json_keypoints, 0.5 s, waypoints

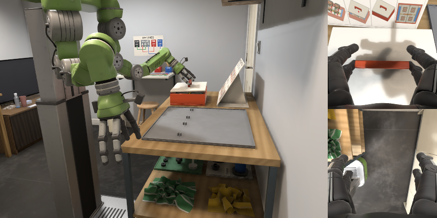R 417 -486 139, 18 0 -98, 3 -100 0, 126, tips 18 -74 147, 18 74 147, -18 74 147, -18 -74 147. L 454 586 140, 72 3 -70, 4 -100 0, 91, tips 19 54 147, 18 -53 147, -18 -60 146, -18 60 146. Base. Camera 675 -1027 412, -24 93 -28, 97 24 -3
{"right": {"points": [396.0, -486.4, 257.0, 414.7, -412.9, 138.7, 419.6, -559.0, 139.1], "thumb": [18.4, -73.8, 146.7], "index": [18.4, 73.7, 146.7], "middle": [-18.4, 73.7, 146.7], "ring": [-18.4, -73.7, 146.7]}, "left": {"points": [368.1, 582.1, 223.8, 456.3, 529.9, 140.2, 452.1, 641.3, 140.4], "thumb": [18.5, 54.0, 146.6], "index": [18.4, -53.4, 146.8], "middle": [-18.4, -59.6, 145.9], "ring": [-18.4, 59.7, 145.9]}, "base": [0.0, 0.0, 0.000]}

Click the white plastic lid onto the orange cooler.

{"right": {"points": [395.4, -487.7, 256.8, 414.1, -414.2, 138.5, 419.1, -560.2, 138.8]}, "left": {"points": [368.3, 580.3, 197.1, 456.5, 527.9, 113.5, 452.2, 639.6, 113.7], "thumb": [18.5, 54.0, 146.4], "index": [18.4, -53.7, 146.8], "middle": [-18.4, -13.6, 141.9], "ring": [-18.4, 13.7, 141.9]}, "base": [0.1, -0.1, 0.000]}
